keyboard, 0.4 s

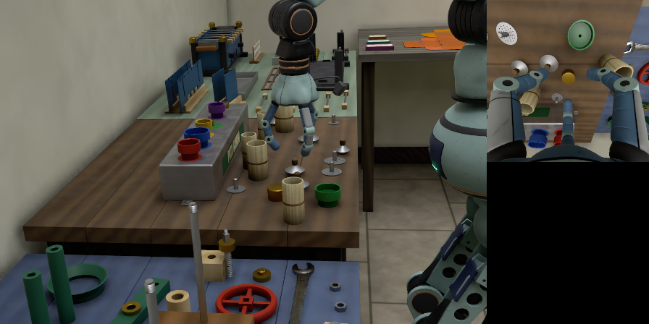R 81 430 1231, -1 100 0, -63 0 -78, 67, tips 0 -41 146, 35 21 146, -36 21 146. Base. Camera 1352, -2 35 94, 100 6 0

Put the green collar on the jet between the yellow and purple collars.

> d49 f14 s30
